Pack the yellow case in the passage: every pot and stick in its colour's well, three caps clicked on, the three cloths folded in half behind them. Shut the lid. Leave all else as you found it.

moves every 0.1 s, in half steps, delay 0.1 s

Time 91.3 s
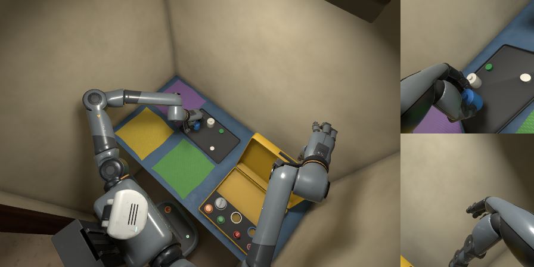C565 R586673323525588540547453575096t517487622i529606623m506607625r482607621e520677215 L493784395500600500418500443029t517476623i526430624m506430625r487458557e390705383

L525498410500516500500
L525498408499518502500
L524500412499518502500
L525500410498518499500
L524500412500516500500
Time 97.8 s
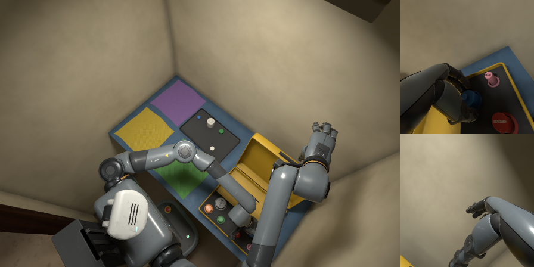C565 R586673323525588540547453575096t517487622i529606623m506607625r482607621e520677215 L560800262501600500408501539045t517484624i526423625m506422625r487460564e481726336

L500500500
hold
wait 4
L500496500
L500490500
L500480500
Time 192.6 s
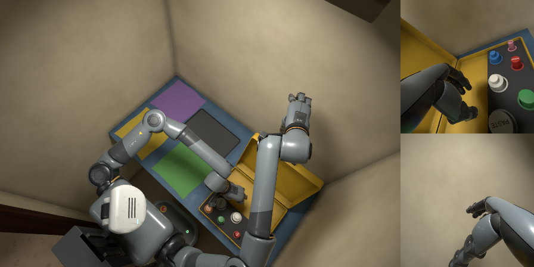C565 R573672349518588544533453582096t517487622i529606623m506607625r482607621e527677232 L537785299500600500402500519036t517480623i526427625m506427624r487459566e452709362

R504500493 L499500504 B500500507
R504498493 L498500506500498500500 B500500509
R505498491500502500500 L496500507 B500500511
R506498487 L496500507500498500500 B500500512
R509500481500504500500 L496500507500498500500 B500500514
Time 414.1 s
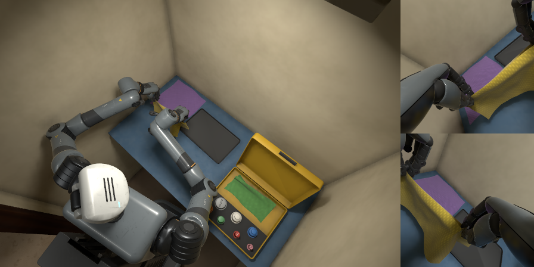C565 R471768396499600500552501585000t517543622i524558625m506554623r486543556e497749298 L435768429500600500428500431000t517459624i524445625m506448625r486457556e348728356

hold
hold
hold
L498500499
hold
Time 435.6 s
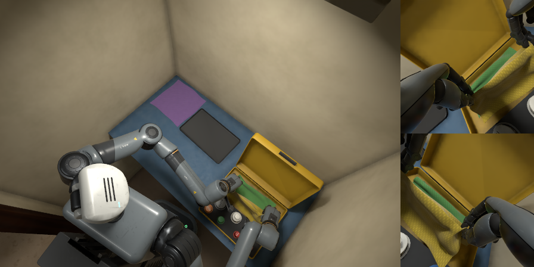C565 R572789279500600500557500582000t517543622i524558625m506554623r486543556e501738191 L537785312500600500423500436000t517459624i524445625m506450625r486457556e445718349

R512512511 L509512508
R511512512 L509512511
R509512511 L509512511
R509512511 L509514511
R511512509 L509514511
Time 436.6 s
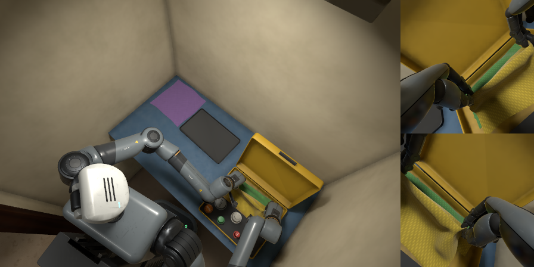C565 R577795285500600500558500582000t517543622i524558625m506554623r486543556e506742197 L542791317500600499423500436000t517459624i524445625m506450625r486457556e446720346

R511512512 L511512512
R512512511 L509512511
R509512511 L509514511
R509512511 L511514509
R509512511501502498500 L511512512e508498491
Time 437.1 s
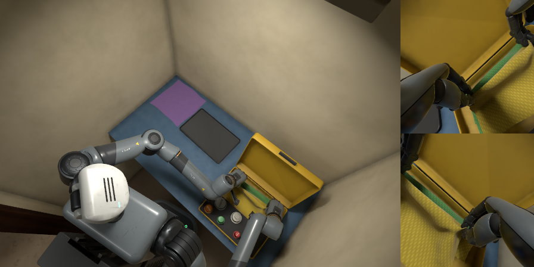C565 R580799288500600500558500582000t517543622i524558625m506554623r486543556e509744200 L544795320500600500423500436000t517459624i524445625m506450625r486457556e446722344

R509512511 L511510512
R509512511 L509510511
R511512512 L509512511
R511512512 L509512511
R511512509500502500500 L509512511
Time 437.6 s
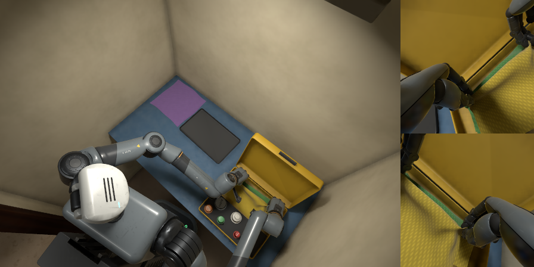C565 R583802291500600501559499581000t517543622i524558625m506554623r486543556e511746204 L547798323500600500423500436000t517459624i524445625m506450625r486457556e448722342

R509510508 L509510508
R505506507 L506508508
R503504505 L503506505
L502502501
hold
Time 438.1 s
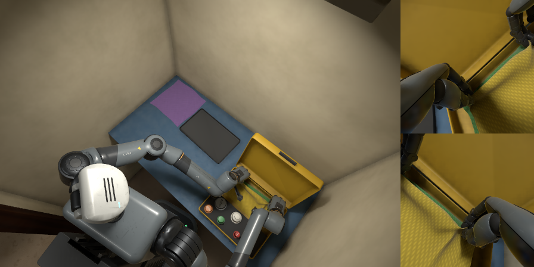C565 R585805293500600501559499581000t517543622i524558625m506554623r486543556e512748206 L549801325500600499423500436000t517459624i524445625m506450625r486457556e449723339

R500500500
hold
hold
hold
hold
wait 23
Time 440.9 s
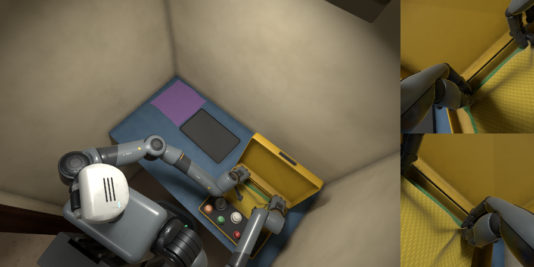C565 R585805293500600501559499581000t517543622i524558625m506554623r486543556e512748207 L549801325500600500423500436000t517458624i524445625m506450624r486457556e449723339

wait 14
R498500499
R497500497t504523489i499485494m500489494r500500501 L498500499t504469485i499516493m500512492r500500501
R497500497t502507496i500494497m500498498r500499505 Lt502488494i500505497m500501497r500501505
R497500497t500491501i500503500m500507501r500498507 L497500497t500506499i501494499m500490500r500502508
R497500497t500488502i501506500m500508501r500499506 Lt500511499i501492499m500488500r500500507
Rt500487502m500509501r500499505 Lt499513500i501492500m500487501r500501505
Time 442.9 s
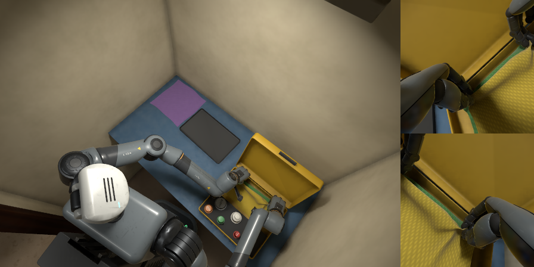C565 R585805292500600501559499581002t517539622i525558624m506558624r487541562e512748206 L549801325500600500423500436000t517460623i524442624m506445624r487459563e448723339

R498498499t500493501m500504500r500499504 Lt500508500m500493500r500501503
Rt500498500m500501500 Li500499500m500499500
Lt500500501
Lt500499500i500501500
Lt500499500
hold
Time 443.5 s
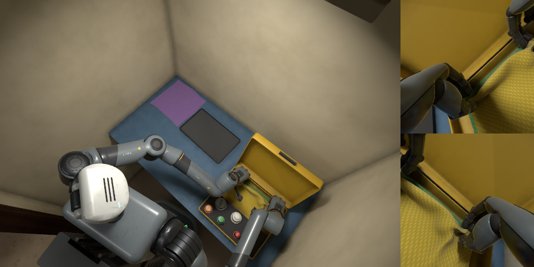C565 R584805292500600501559499581017t517530623i525563624m506563624r487540567e511748206 L549801325500600500423500436016t517469623i525437625m506437624r487460567e448723339

hold
R500496500 L498494499
R500492500 L498486499
R500486500 L499476502
R498482499 L496470505
R498478499 L489466506
R498476499 L483466507e491478532
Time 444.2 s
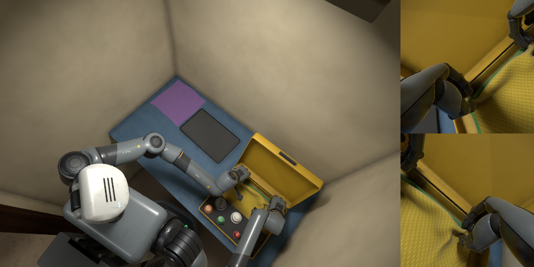C565 R584802292500600501559499581017t517530623i525563624m506563624r487540567e512747205 L548796325500600500423500436016t517469623i525437625m506437624r487460567e447721343

R498476499 L478468513
R497478495 L474472514
R497478492500502500500 L473474516
R496478489499504502500 L471474515
R493480486499506502500 L471474515
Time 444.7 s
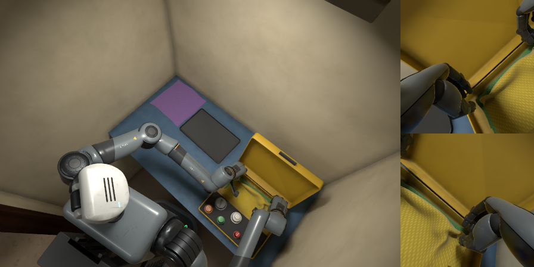C565 R584796291500600501560499580017t517530623i525564624m506563624r487540567e512745203 L543788328501600500423500436016t517469623i525437625m506437624r487460567e443717351

R495482485500506500500 L473474516
R493484483500506500500 L471474517
R493486483500506500500 L471476515
R495486485 L474476514
R495486485500504500500 L475478513e483482522
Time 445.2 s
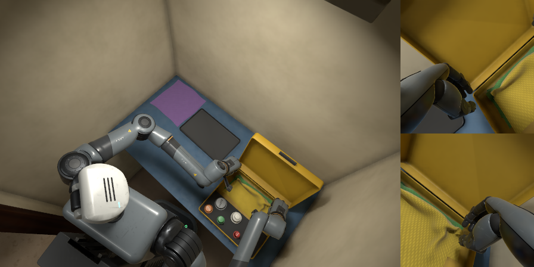C565 R582792287500600500564500577017t517530623i525564624m506563624r487540567e509744200 L535781332501600500423500436016t517469623i525437625m506437624r487460567e437714359

R496488489500504500500 L481484510
R497494495 L489490506
R498498496 L495496503
L499498502
R500498500
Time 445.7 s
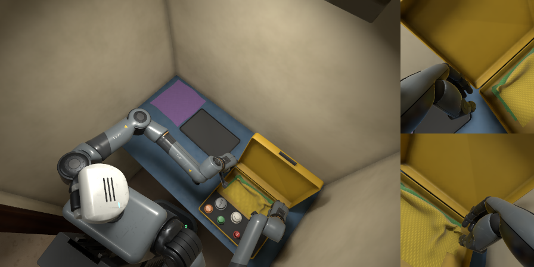C565 R582789284500600500566500575017t517530623i525564624m506563624r487540567e507743198 L531778334500600500423500436016t517469623i525437625m506437624r487460567e433712363

hold
hold
hold
R501504498496500502500t500505500i500496500m500496500
R502506494493500505500
R506512490489502506500t500501500i500499500m500501500
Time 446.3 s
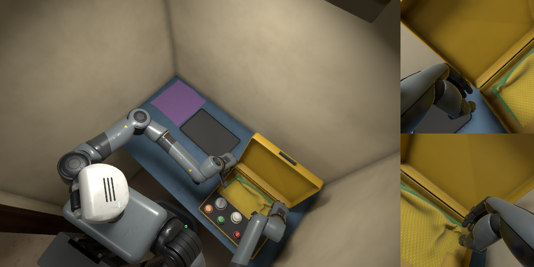C565 R582789284500600499566501575015t517531623i525563625m506563624r487540567e508743198 L531778335500600500423500436016t517469623i525437625m506437624r487460567e434712363

R508516485485502508500t501507498i500497499m500497499r500500499
R508518485484500510500t500501500i500498500m500498500r500501500
R509518484482500511500t500505498i500497499m500497499r500500499
R510520482479500511500t501510496i500495498m500495498r500500497
R509522484479500511500t500498501i500500501m500500501r500500501
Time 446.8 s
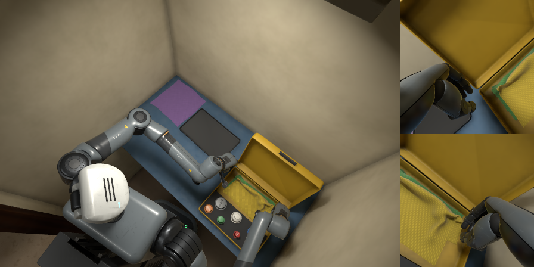C565 R583793280492599486566516574005t517537623i525558624m506559624r487540566e514741200 L531778335500600500423500436016t517469623i525437625m506437624r487460567e434712363

R508524485479500511500t500499500i500500501m500499500r500500501
R506524487482502511500t500504499i500497499m500497499r500501498
R505526491489502506500t499496501i500501500m500501500r500500501
R504526493496500502500m500502501
R501526496
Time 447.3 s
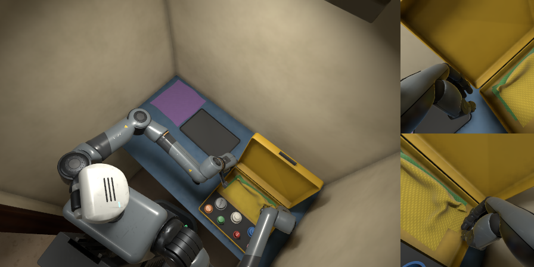C565 R585801275482594470564534569001t517539622i524557624m506556623r487540566e521740204 L531778335500600500423500436016t517469623i525437625m506437624r487460567e434712363

R498526499
R499520502t500499501
R499512502
hold
hold
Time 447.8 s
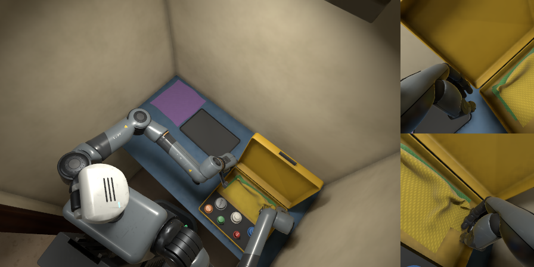C565 R585806275482594470564534569007t516535624i525558624m506558624r487540567e520741205 L531778335500600500423500436016t517469623i525437625m506437624r487460567e434712363

hold
R500502500
R500506500
R500506500
R500506500
R500506500
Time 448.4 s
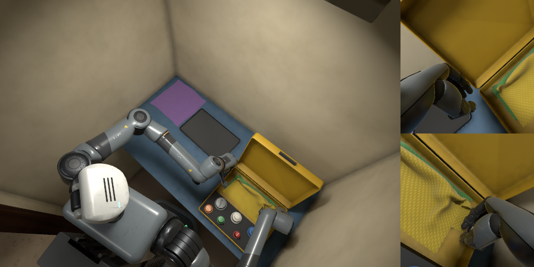C565 R585807275482594470564534569007t516535624i525558624m506558624r487540567e520741205 L531778335500600500423500436016t517469623i525437625m506437624r487460567e434712363

R500506500
R500506500
R500506500
hold
R498504499i500502501
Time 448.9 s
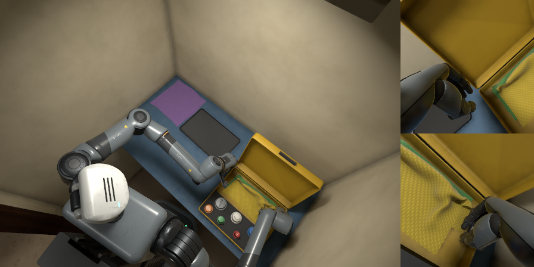C565 R585808275483594470564533569006t516535624i524557624m506558624r487540567e520742206 L531778335500600500423500436016t517469623i525437625m506437624r487460567e434712363

hold
Ri500503501
hold
R497504497i500504501
R495504496
R491506495
R488506492i500504501
R487506491
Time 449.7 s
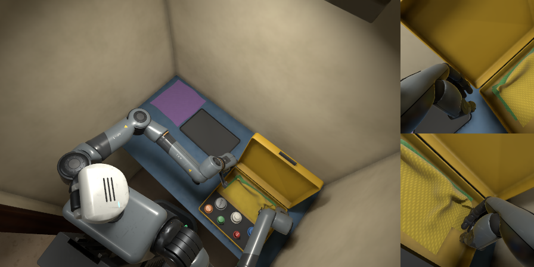C565 R585808275483594471564533569007t516535624i525558624m506558624r487540567e520742205 L531778335500600500423500436016t517469623i525437625m506437624r487460567e434712363

R485508490
R484510488
R482510487i500500501
R482510487
R483512485i500498500
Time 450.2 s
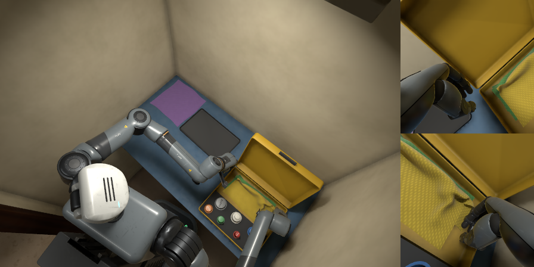C565 R583807273484594471564532569008t516535624i525562625m506558624r487540567e518742203 L531778335500600499423500436016t517469623i525437625m506437624r487460567e433712363

R482512484
R482512484i500497499
R483512485i500497499
R483512485i500497499
R483510485i500497499
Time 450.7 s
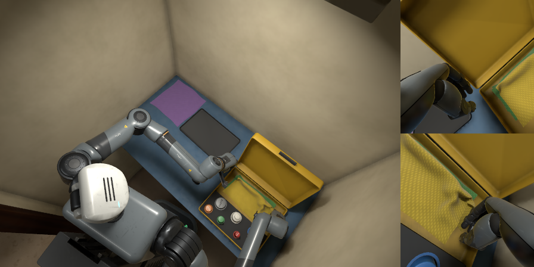C565 R580808271484594471564532570008t516535624i525560625m506558624r487540567e515741201 L531778335500600499423500436016t517469623i525437625m506437624r487460567e433712363

R485508484
R486508485
R488506489
R489506491
hold
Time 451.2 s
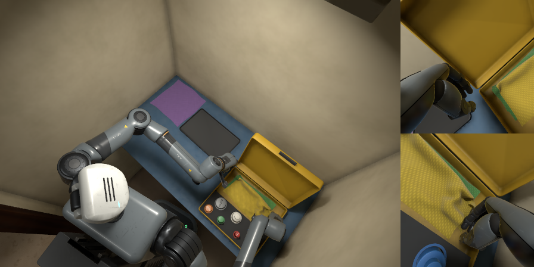C565 R577808269483594471564533569006t516535624i524557624m506558624r487540567e513740198 L531778335500600499423500436016t517469623i525437625m506437624r487460567e434712363

R494506495i500500501
hold
Ri500501501
Ri500501500
Ri500502500
hold
R495504496
R495500496
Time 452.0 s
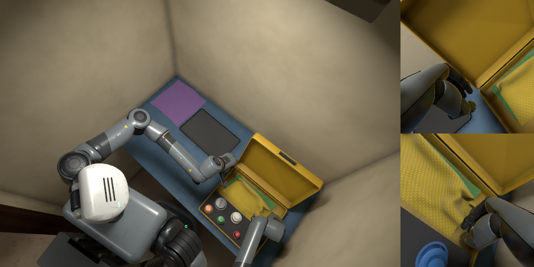C565 R577808268483594471564533569007t516535624i524558624m506558624r487540567e512740198 L531778335500600499423500436016t517469623i525437625m506437624r487460567e434712363

R497494497
R498486499i500501500
R499480502
R497478503i500499500
R495478506i500499500
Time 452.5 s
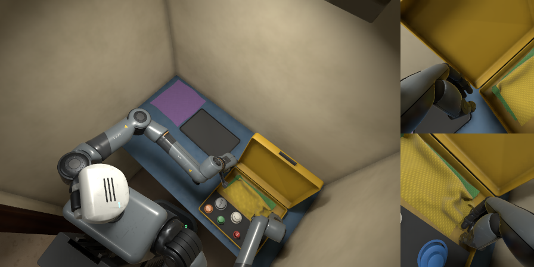C565 R576805268483594470564534569007t516535624i525560625m506558624r487540567e512739197 L531778335500600500423500436016t517469623i525437625m506437624r487460567e434712363

R492480506
R488484508
R486488509
R484494510
R484498510
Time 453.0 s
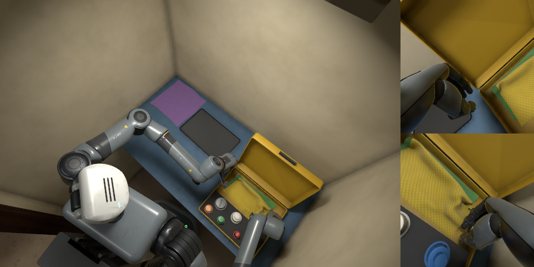C565 R573800271483594470564534569007t516535624i525559625m506558624r487540567e512739197 L531778335500600500423500436016t517469623i525437625m506437624r487460567e434712363

R488500508
R492500506
R495500503
hold
hold
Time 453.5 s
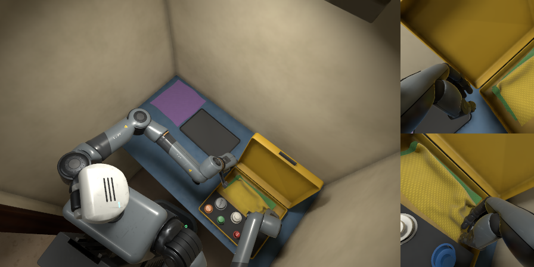C565 R571800272483594470564534569007t516535624i525559625m506558624r487540567e512739197 L531778335500600500423500436016t517469623i525437625m506437624r487460567e434712363

hold
R500502500
R499506502502500501500
R499510502504500501500
R496514502504500501500
R496516502507500501500
R499516504507500501500
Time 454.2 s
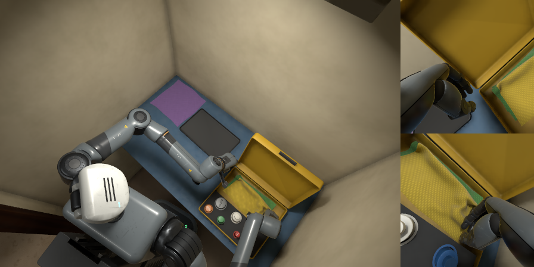C565 R570802272482594472564533570007t516535624i525559625m506558624r487540567e511740197 L531778335500600500423500436016t517469623i525437625m506437624r487460567e434712363

R505512507510500498500
R509508511510500495500
R511502512511500494500
R511500512511500494500
R512500511508500494500
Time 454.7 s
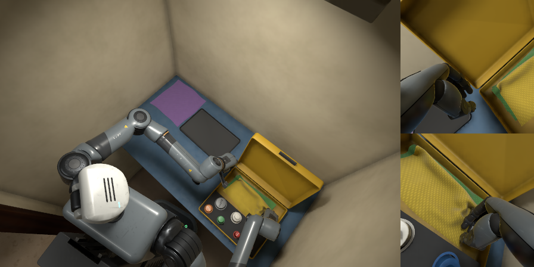C565 R572805275484597481564525573007t516535624i525559625m506558624r487540567e508742197 L531778335500600500423500436016t517469623i525437625m506437624r487460567e434712363

R514500512508500494500
R512500513509500492500
R512500513509500492500
R512500513509500492500
R514500512509500492500
